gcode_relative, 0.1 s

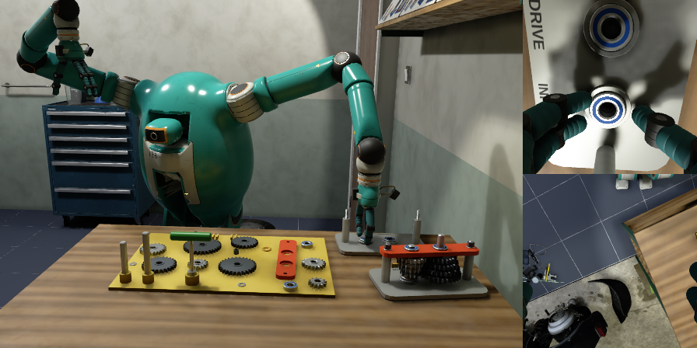R 315 -198 402, 0 0 -100, 0 100 0, 126, tips 0 -75 146, 12 74 147, -12 74 147. L 141 664 36, -2 0 -100, 91 41 -2, 35, tips 0 27 146, 12 -23 146, -12 -27 147. Base. Camera 1347 933 507, -87 -42 -24, -44 90 1

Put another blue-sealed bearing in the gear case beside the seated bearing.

T2 G91 G1 X0.0 Y0.0 Z0.0 A0.0 B0.0 C0.0 S38.9
T2 M100 (middle) 0.0 1.5 -0.1
